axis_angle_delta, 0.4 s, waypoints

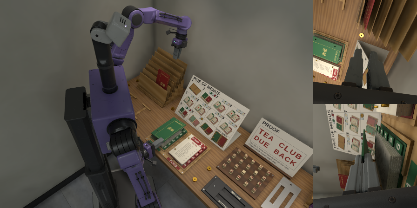R 286 -13 68, 89 46 0, 8 -15 -98, 3. L 483 379 374, -19 -11 -98, 81 54 -21, 13. Base. Camera 67 -757 1177, 17 68 -72, 97 -24 0

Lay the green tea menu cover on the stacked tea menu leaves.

right position: -0.1 0.0 -0.9; rotation: 0.37 -0.93 0.02 0.1; gripper: 0.0
left position: -4.7 3.6 -7.5; rotation: 0.21 0.10 -0.97 5.6
base: 0.0 0.0 0.0
